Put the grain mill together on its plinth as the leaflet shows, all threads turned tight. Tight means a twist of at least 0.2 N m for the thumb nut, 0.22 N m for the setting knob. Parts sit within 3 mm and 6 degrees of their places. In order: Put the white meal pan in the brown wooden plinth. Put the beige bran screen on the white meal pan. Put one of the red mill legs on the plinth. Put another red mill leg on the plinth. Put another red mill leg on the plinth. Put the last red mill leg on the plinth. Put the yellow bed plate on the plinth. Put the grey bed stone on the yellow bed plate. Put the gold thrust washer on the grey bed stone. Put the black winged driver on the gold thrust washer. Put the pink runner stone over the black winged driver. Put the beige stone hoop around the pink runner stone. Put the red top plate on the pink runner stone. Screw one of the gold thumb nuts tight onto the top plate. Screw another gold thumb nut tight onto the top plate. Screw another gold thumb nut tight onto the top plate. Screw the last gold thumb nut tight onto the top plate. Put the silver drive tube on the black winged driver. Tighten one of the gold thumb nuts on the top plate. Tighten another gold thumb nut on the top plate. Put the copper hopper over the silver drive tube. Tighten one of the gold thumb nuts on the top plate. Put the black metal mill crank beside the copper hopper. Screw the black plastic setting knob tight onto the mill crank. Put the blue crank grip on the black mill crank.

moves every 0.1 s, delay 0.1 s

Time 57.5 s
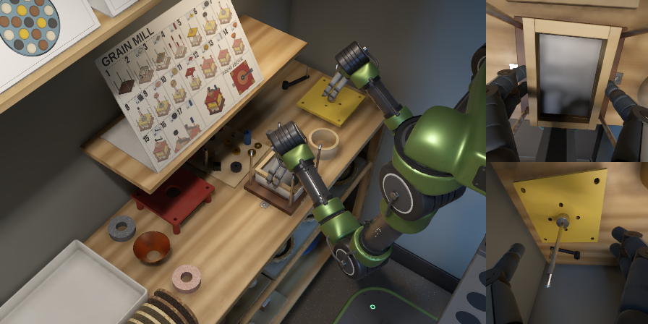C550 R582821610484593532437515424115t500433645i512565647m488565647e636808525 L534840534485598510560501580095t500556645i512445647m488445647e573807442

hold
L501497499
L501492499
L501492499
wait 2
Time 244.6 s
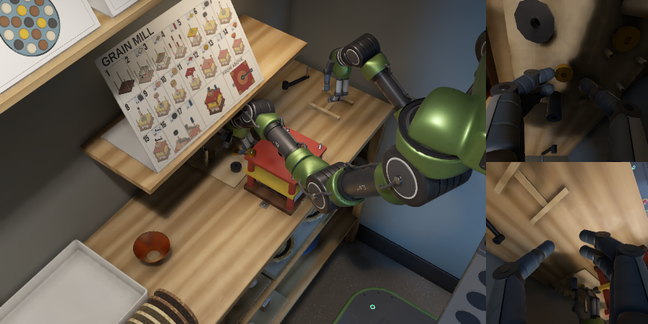C550 R573821599486599499534504406032t500475646i512524647m488524647e641799523 L498846564501598519411493545032t500525646i512476647m488476647e557782471

L501499499500500500500
hold
hold
hold
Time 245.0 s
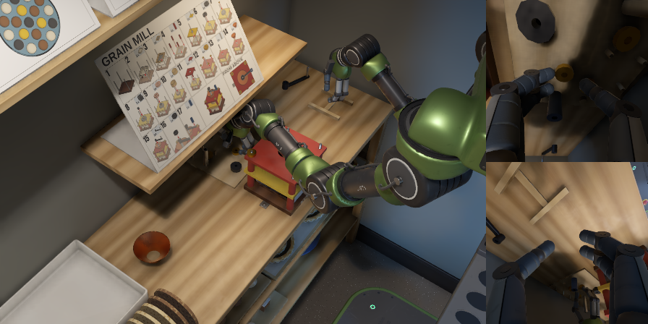C550 R573821598486599500534505406032t500475646i512524647m488524647e641799522 L498845564501598518411493545032t500525646i512476647m488476647e557781471

hold
L500499498
hold
hold
R500499499
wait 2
L500503498499500498500
L499508497497500497500
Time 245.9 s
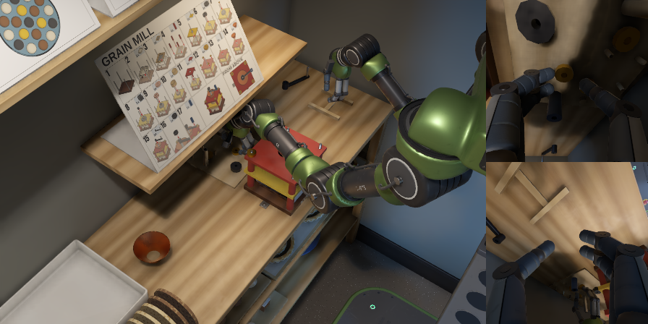C550 R572821599486599500534505406032t500475646i512524647m488524647e640799523 L498846564501598518411493545032t500525646i512476647m488476647e556781471

L498510496496500495500
L498510497496500495500t500497500i500503500m500503500
L499506498t500494500i500506500m500505500
Lm500505500
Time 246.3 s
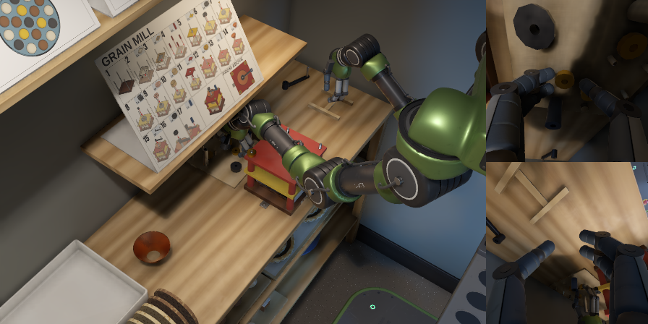C550 R572821599486599500534505406032t500475646i512524647m488524647e640799523 L498849563506599515411499545032t500525646i512476647m488476647e554779474

Lt500494500i500506500m500505500
Lt500494500i500506500m500506500
Lt500494500i500506500m500506500
Lt500498499i500502499m500502499
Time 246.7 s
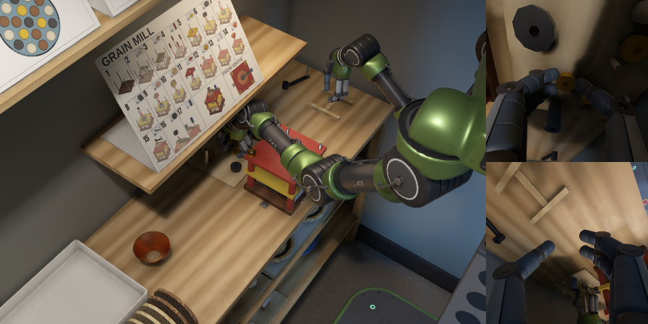C550 R572821598486599500534505406032t500475646i512524647m488524647e640799523 L498849563507599514411500545020t500518646i512482647m488481647e553778475

Lt500492496i500506497m500506497
Lt500487494i500510496m500510496
Lt500484493i500512495m500512495
Lt500486494i500512496
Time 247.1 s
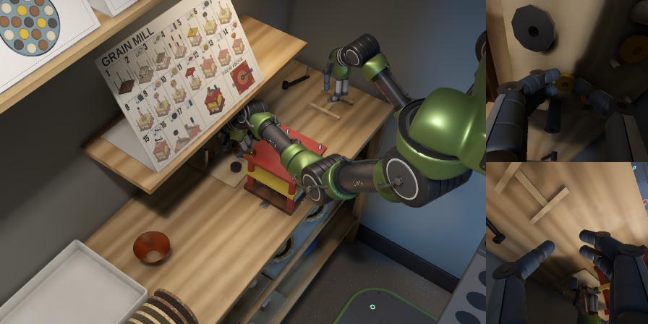C550 R572821599486599500534505406032t500475646i512524647m488524647e640799523 L498850563507599514411501545016t500516645i512483646m488482647e553778475

L501496499m500512496
L500492499
L501490497504499501500
L502489493509499503500
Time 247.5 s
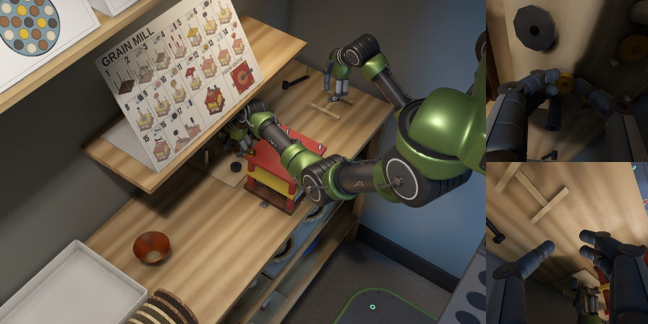C550 R572821599486599500534505406032t500475646i512524647m488524647e640799523 L498848563507599514411500545016t500516645i512483646m488482646e554778475

L500484484514495505500
L497475476518492507500
L487473466516490507500
L478478458511489505500
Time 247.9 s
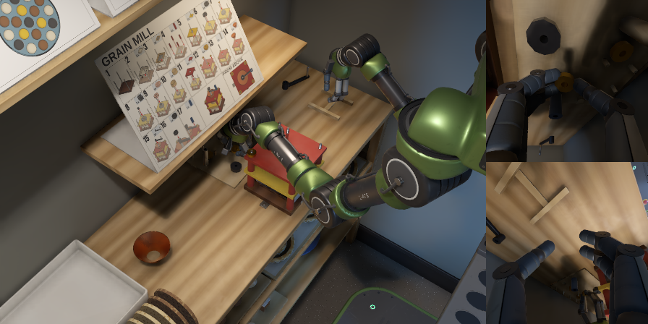C550 R572821599486599500534505406032t500475646i512524647m488524647e640799523 L497842559500596529408488538016t500516645i512483646m488482646e559786464

L472487452504489502500
L470494449499489499500
L475495446496489497500
L482492444494487495500
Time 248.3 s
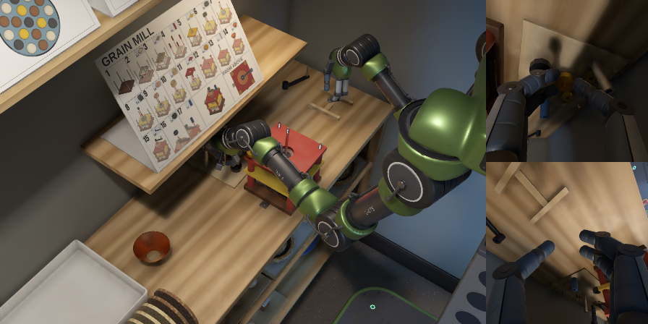C550 R572821598486599500534505406032t500475646i512524647m488524647e640799523 L488838543494594534405484526016t500516645i512483646m488482646e562792453

L496484444493484495500t500491497i500509497m500510497
L509476446492482495500t500490497i500510497
L521467454493480495500t500488496i500511496m500511496
L528458462493478494500t500486495i500512496m500512496
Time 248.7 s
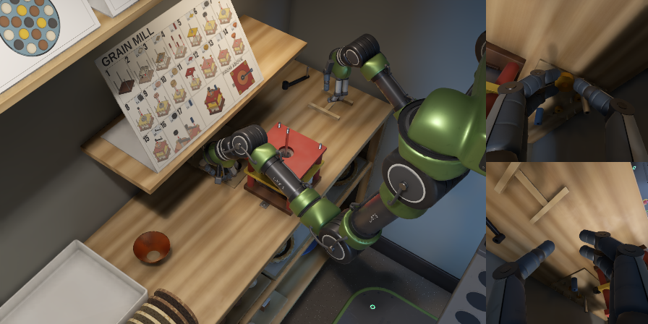C550 R572821598486599500534505406032t500475646i512524647m488524647e640799523 L486833525494596526401491509016t500516645i512483646m488483646e564795446

L532451475495477494500
L534445487496476495500
L535447502498478496500
L536451517499479496500
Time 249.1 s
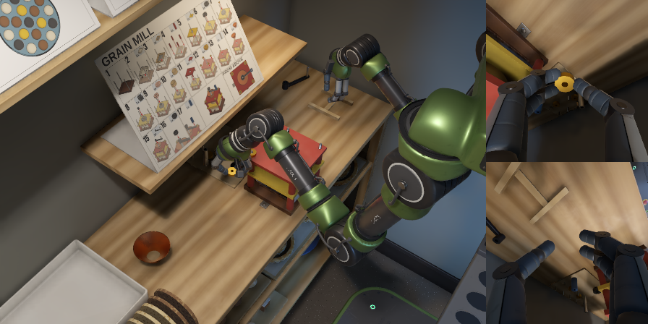C550 R572821598486599500534505406032t500475646i512524647m488524647e640799523 L497817516494598519402497483016t500516645i512483646m488483646e567795445

L536460532499482497500
L537469543500485498500
L537479549500489499500
L536486550501493499500t500488495i500511496m500511496
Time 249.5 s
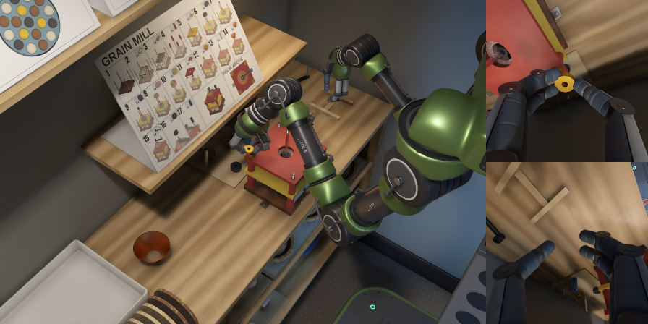C550 R572821598486599500534505406032t500475646i512524647m488524647e640799523 L510804529492598517407500462016t500516645i512483646m488483646e566791459

L537492550t500491497i500508497m500509497
L537497549500499500500
L538503549499501500500
L536507547498502499500
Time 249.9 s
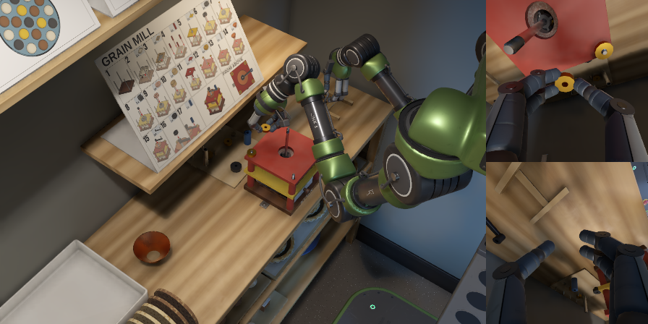C550 R572821599486599500534505406032t500475646i512524647m488524647e640799523 L520802544492598517409500459016t500516645i512483646m488483646e567787468

L528512539498501499500t500490496i500509497
L519516527498500498500t500488495i500510496m500510496
L510514514t500487495i500511496m500511496
Lt500486495i500512496m500512496
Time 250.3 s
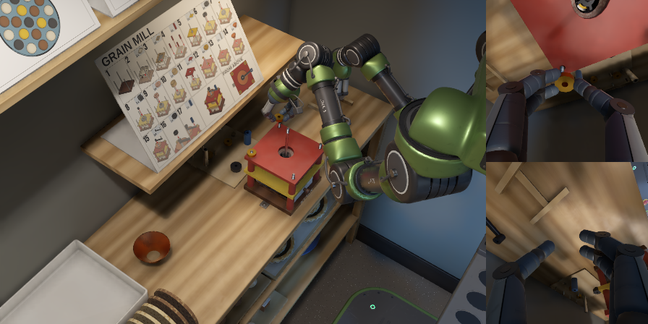C550 R572821599486599500534505406032t500475646i512524647m488524647e640799523 L530807557494599514408500460016t500516645i512483646m488483646e570781478

L501502500
hold
hold
Lt500490496i500509497m500509497
Lt500491496i500508497
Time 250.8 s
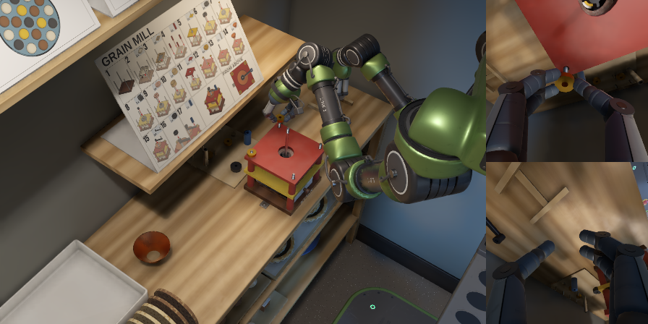C550 R572821599486599500534505406032t500475646i512524647m488524647e640799523 L530808558494599514408500460016t500516645i512483646m488483646e570781478

hold
L499499498m500508497
hold
hold
L500499498
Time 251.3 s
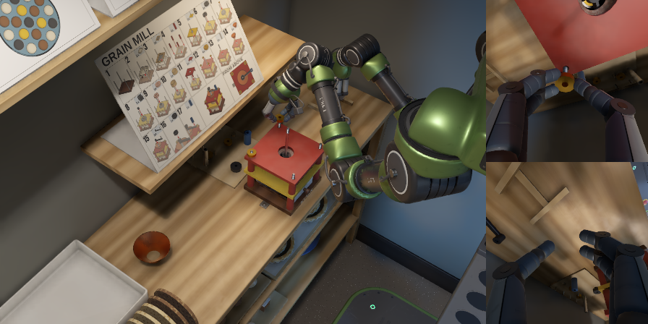C550 R572821599486599500534505406032t500475646i512524647m488524647e640799523 L530808558494599514408500460016t500516645i512484646m488483646e570781478

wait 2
L500499498499500499500
L501500498498500498500
L501501497497500497500
L501503498498500497500
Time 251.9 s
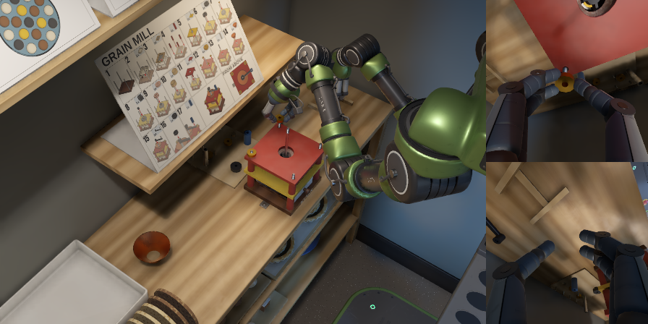C550 R572821599486599500534505406032t500475646i512524647m488524647e640799523 L530808557495599513408501460016t500516645i512483646m488483646e570781478

L500504498
L500505498
L500506498
L500507498
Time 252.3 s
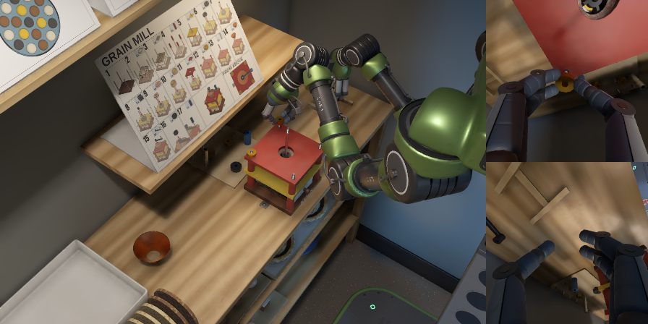C550 R572821599486599500534505406032t500475646i512524647m488524647e640799523 L530810557497599511408502460016t500516645i512484646m488483646e569780479

L500508498t500489497i500509497m500509497
L500508498t500488496i500511496m500511497
L500507498t500487495i500512496m500512496
hold
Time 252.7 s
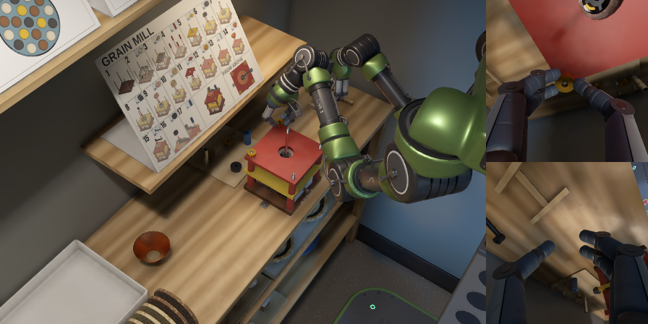C550 R572821599486599500534505406032t500475646i512524647m488524647e640799523 L530812557497599512408502460016t500516645i512484646m488482646e569781478

hold
hold
L500499498
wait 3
Lt500492497i500508497m500508497
Lt500498499i500502499m500502499
Lt500501500i500499500m500499500
Lt500502500i500498500m500498500
Lt500503500i500497500m500497500
Lt500503500i500497500
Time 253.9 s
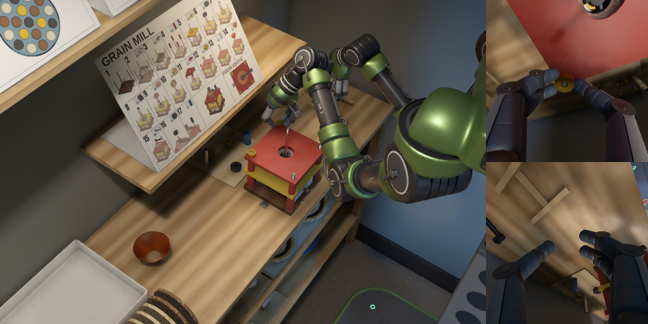C550 R572821599486599500534505406032t500475646i512524647m488524647e640799523 L530813557497599512408502460020t500517645i512481647m488480647e569781478

Lm500498500
hold
L501499499499504501500m500499500
L501500499497517502500
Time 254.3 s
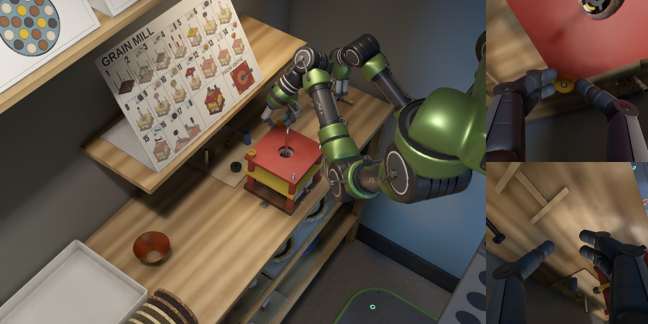C550 R572821599486599500534505406032t500475646i512524647m488524647e640799523 L530813557497599511408502460025t500520645i512479647m488478647e569781478

L501500499495531504500t500501500m500501500
L501499499495540506500t500502500
L501499499495544508500
L501498499496545509500
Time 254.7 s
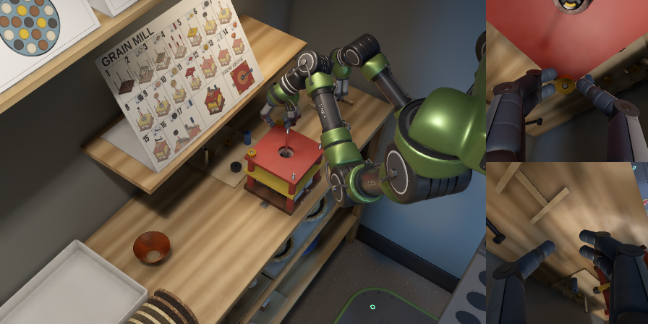C550 R572821599486599500534505406032t500475646i512524647m488524647e640799523 L530813557496600507400497493026t500522645i512479647m488478647e571783475

L501498499497545509500
L501498499499545509500
L502499497498540506500
L506500493495527497500
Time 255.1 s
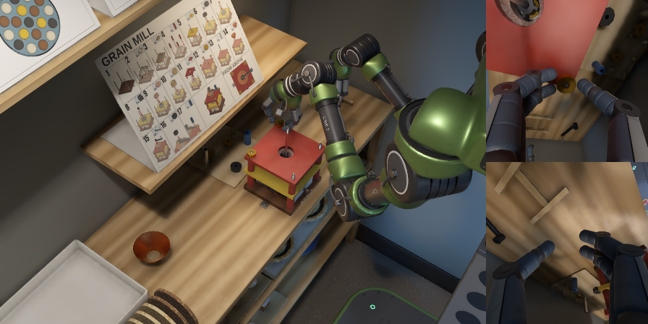C550 R572821599486599500534505406032t500475646i512524647m488524647e640799523 L530813558490599507411488544027t500522645i512478647m488478647e573787468

L512501495492514490500
L518501507
L519501520500501499500
L509499527510500514500t500494499
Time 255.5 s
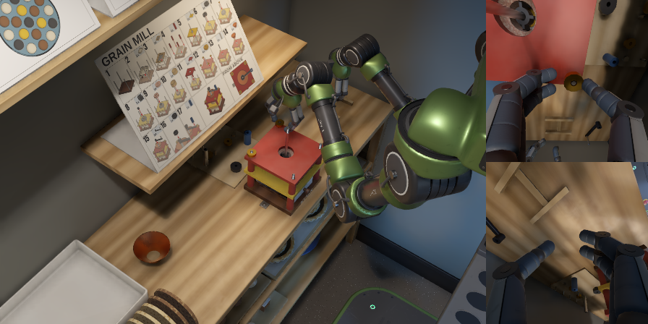C550 R572821598486599500534505406032t500475646i512524647m488524647e640798523 L533813558497600502420497560032t500528646i512478647m488478647e571787468

L493495522517499523500t500494499
L479495500515500520500t500498500
L471497478t500500501
L467498462t500501500
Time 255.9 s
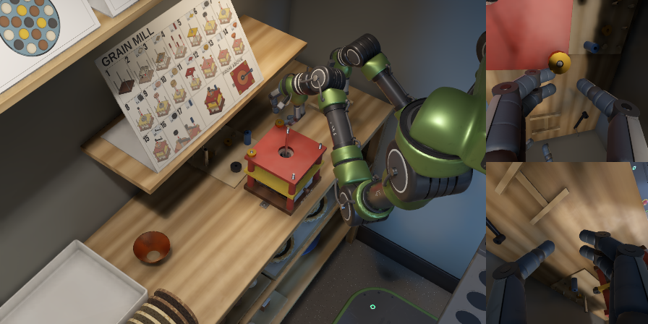C550 R573821599486599500534505406032t500475646i512524647m488524647e641799523 L532812564478596517423472558029t500522645i512473647m488478647e575789466

L469502458498500497500t500501500i500510498
L487505464489500486500i500511498
L508507478483500477500i500504499m500510498
L525503500484500480500i500500501m500504499
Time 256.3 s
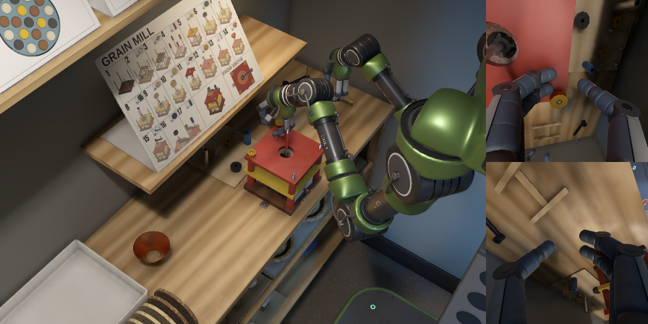C550 R572821598486599500534505406032t500475646i512524647m488524647e640799523 L524813552485598512421480558028t500523645i512479646m488476647e573792458

L531500518490500488500i500499500m500501500
L531498530496500496500i500499500
L524498533503500503500
L511497533512500515500
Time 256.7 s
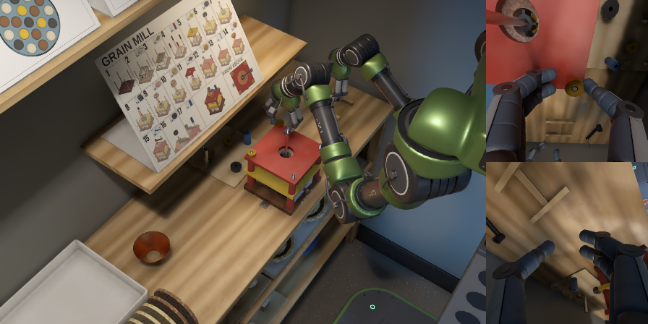C550 R572821598486599500534505406032t500475646i512524647m488524647e640799523 L533813557498600501419498559034t500530647i512479646m488478647e571788467

L493495524518500524500t500493499
L479495501516501521500t500498499
L471496478t500499500
L466498461
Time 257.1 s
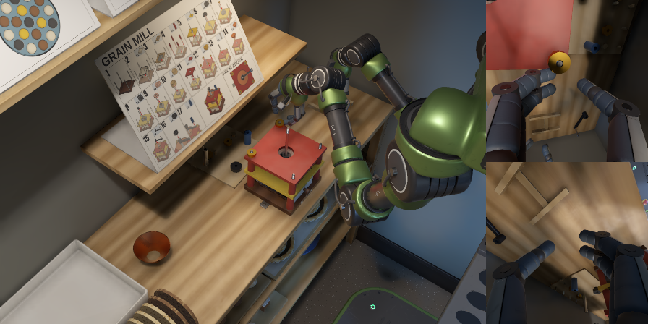C550 R573821599486599500534505406032t500475646i512524647m488524647e641799523 L532812564478596517423472557029t500522645i512474647m488478647e575789466

L468501457497500497500t500501500i500509499
L487505464488500486500i500511498
L508506479482500477500i500504499m500510498
L525504500484500480500i500501500
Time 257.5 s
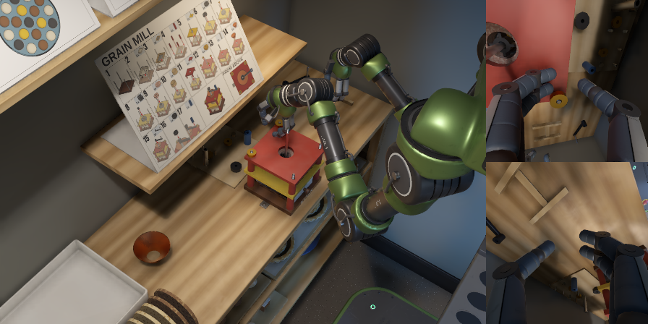C550 R572821598486599500534505406032t500475646i512524647m488524647e640799523 L524813552484598512421481558028t500523645i512479646m488476647e573792458

L531500518491500488500i500499501m500501500
L531498529497500496500
L524497533503500503500
L510496533512501515500t500493499
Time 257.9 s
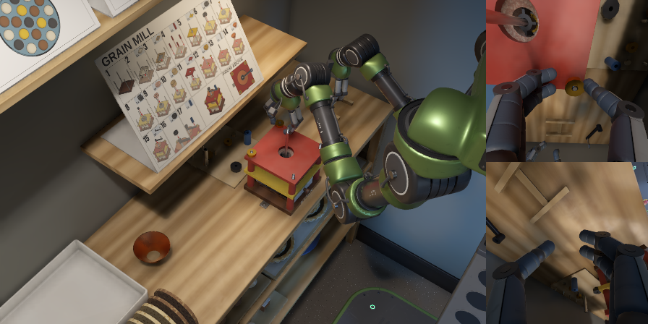C550 R572821598486599500534505406032t500475646i512524647m488524647e640799523 L533813557498600501419498559035t500530646i512478647m488478647e571788467

L493495524518500524500t500493499
L479495501516500520500t500497500
L471497478509500512500t500499500
L466498462t500501500
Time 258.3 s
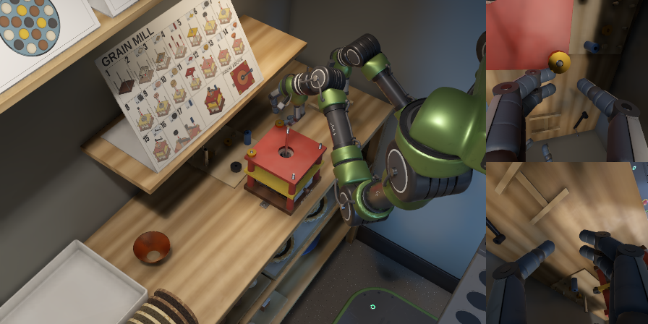C550 R573821599486599500534505406032t500475646i512524647m488524647e641799523 L532812564478596517423472557029t500522645i512474648m488478647e575789466

L468501457497500498500i500510498
L487505464488500486500i500512497
L508507478483501477500i500504499m500511498
L525504500485501479500i500501500m500505499
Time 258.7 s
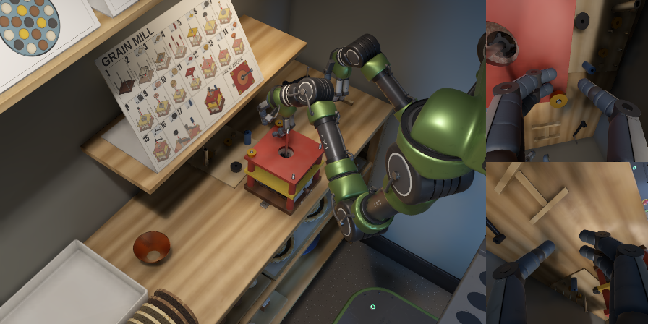C550 R572821598486599500534505406032t500475646i512524647m488524647e640799523 L524813552484598511421481558028t500523645i512479646m488476647e573792458

L531500518i500498501m500501500
L531498529
L524497533502500504500i500499500
L510496533511500515500t500493499
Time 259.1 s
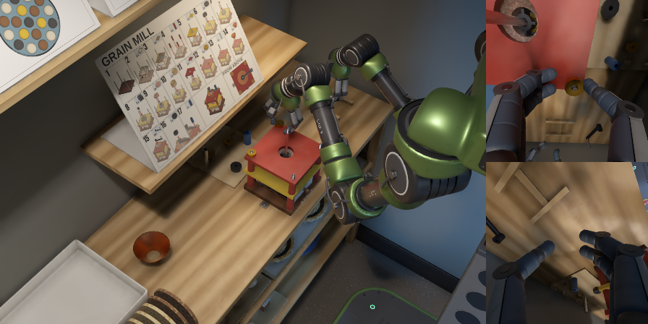C550 R572821598486599500534505406032t500475646i512524647m488524647e640799523 L533814557498600501420498559034t500530647i512478647m488478647e571788467

L493495524518500523500t500493499
L478495501516500520500t500498500
L471496478510501512500
L467498462
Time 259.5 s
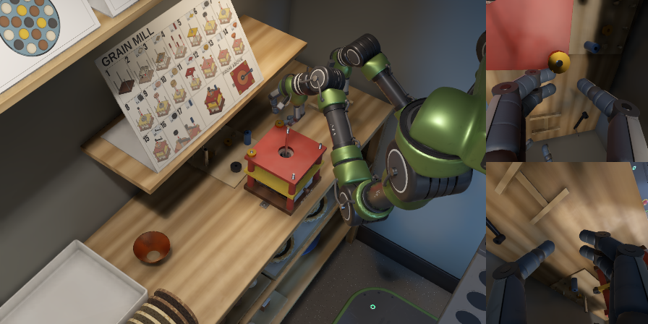C550 R573821599486599500534505406032t500475646i512524647m488524647e641799523 L532812564478596517423473557029t500522646i512474647m488478647e575789466

L469502457498500498500i500510499
L487505464488500486500i500512498
L507506478482500477500i500504499m500510498
L525503500484501479500
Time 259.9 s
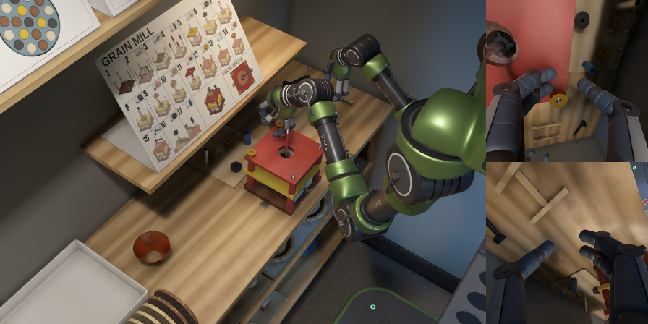C550 R572821598486599500534505406032t500475646i512524647m488524647e640799523 L524813552484598512421480558028t500523646i512479646m488476647e573793457

L531500518i500499501m500501500
L531498529i500499500
L524498533502500504500i500499500
L511497533512500515500
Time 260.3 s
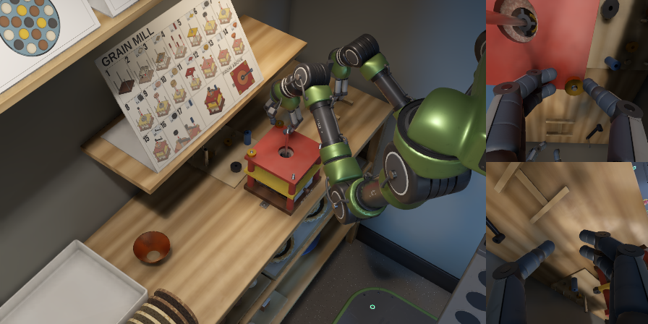C550 R572821598486599500534505406032t500475646i512524647m488524647e640799523 L533814557498600501420498560034t500529647i512479647m488478647e571788467

L493495524518500524500t500493498
L478495501516500520500t500498499
L470496478
L466498462t500501500
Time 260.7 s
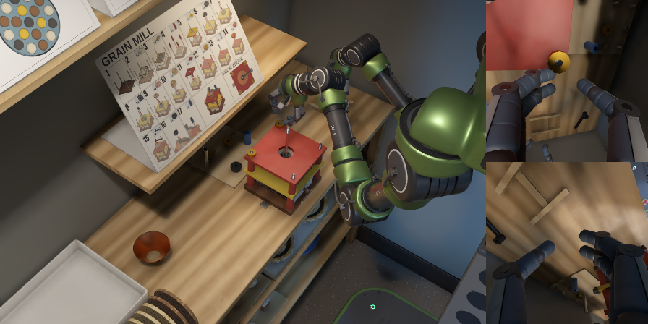C550 R573821599486599500534505406032t500475646i512524647m488524647e641799523 L532812564478596517423472557029t500522645i512474647m488478647e575789466

L468501457498500498500i500510499
L487505464488500486500i500512498
L508507478482501478500i500504499m500511498
L525504500484501480500
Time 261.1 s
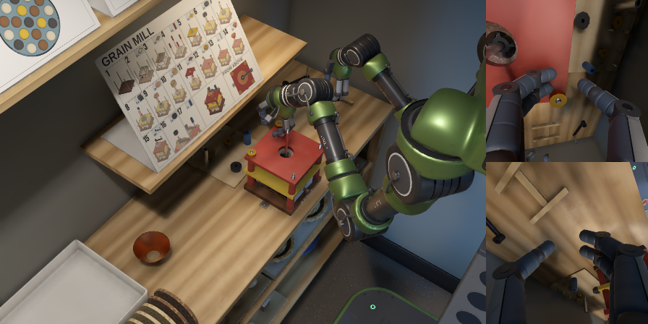C550 R572821598486599500534505406032t500475646i512524647m488524647e640799523 L525814551489599509420486559028t500523645i512480646m488477647e572791460

L529500514490501488500i500499500m500502499
L522498515496500495500
Lm500499500
Lt500495499
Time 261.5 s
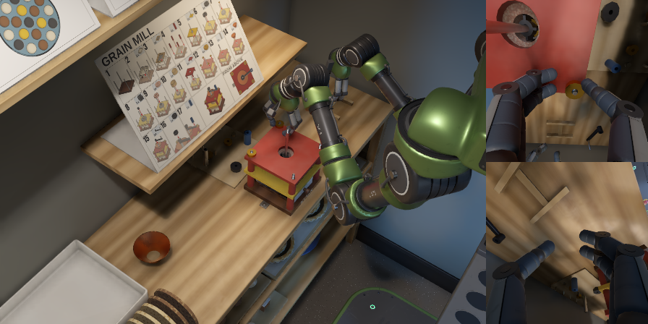C550 R572821599486599500534505406032t500475646i512524647m488524647e640799523 L531814555499600500420499559033t500529646i512479646m488479646e571788466

Lt500491499
Lt500490498
Lt500488498
L509500507501501500500t500487497
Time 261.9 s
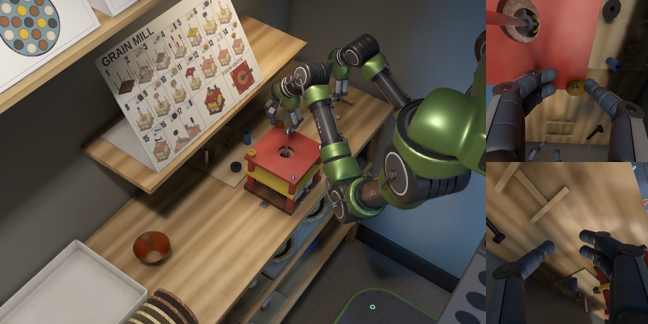C550 R572821598486599500534505406032t500475646i512524647m488524647e640799523 L532814555499600500419499559035t500530647i512479646m488478646e571788467

L517500519502501501500t500485497
L513498528508500510500t500484497
L501495529516500522500t500484496
L484494512518500524500t500494498
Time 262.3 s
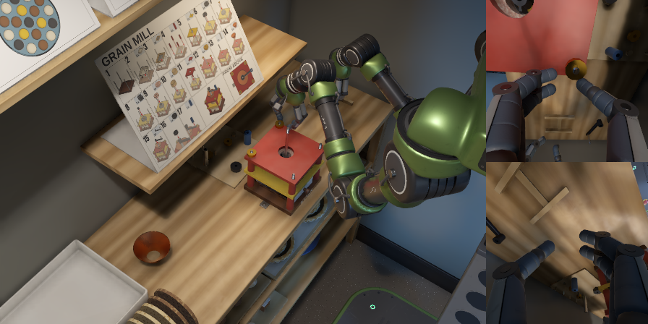C550 R573821599486599500534505406032t500475646i512524647m488524647e641799523 L535813563489599507420487559020t500516644i512479646m488478646e574787469

L473495488t500505501
L468498468t500508502
L464500457501500502500t500507502
L477503461494500492500i500512499
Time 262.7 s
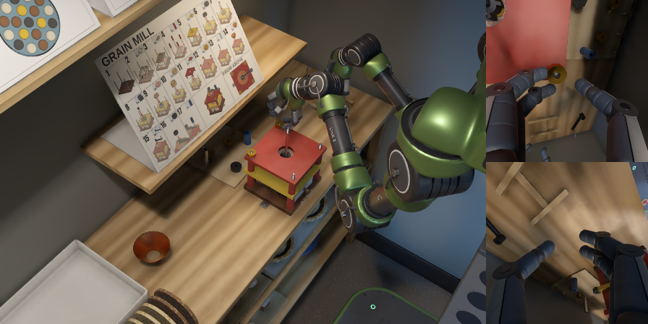C550 R573821599486599500534505406032t500475646i512524647m488524647e641799523 L529812560477596518423471557031t500520645i512469648m488476646e575791462

L495507467483500481500i500509499m500508499
L517505489483501477500i500502500m500509499
L529502509487501483500m500503500
L526499516
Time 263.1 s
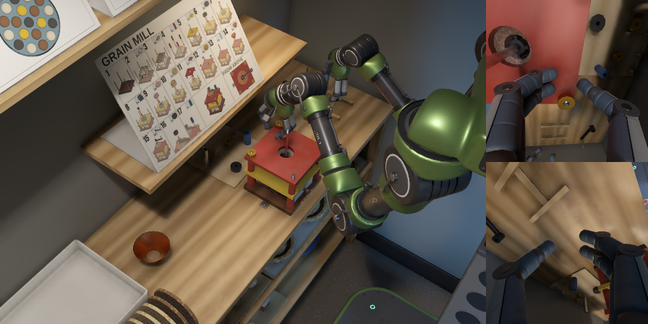C550 R571821598486599500534505406032t500475646i512524647m488524647e640798523 L527814551495600504420494559026t500522646i512480646m488479646e571791461

L517498512i500499500
hold
Lt500495499
Lt500493498
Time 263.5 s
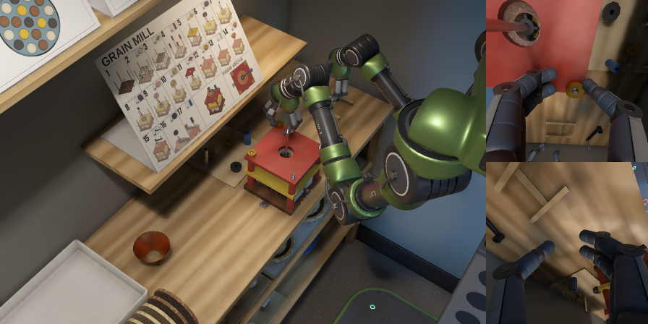C550 R572821598486599500534505406032t500475646i512524647m488524647e640799523 L531814554499600500419499559033t500528647i512479647m488479647e571788467

Lt500492498
L508499506t500491498
L515499517501501501500t500490498
L519498528504501505500t500489497
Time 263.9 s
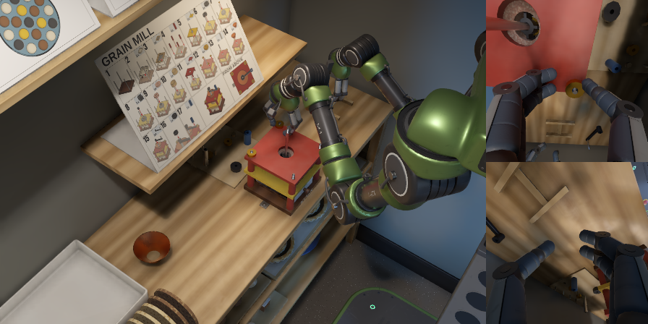C550 R572821598486599500534505406032t500475646i512524647m488524647e640799523 L531814555499600500419499559033t500528647i512479647m488479647e571788467

L511496534513502516500t500487497
L495495524518501523500t500488497
L479495500516501520500t500501500
L470496477t500505501
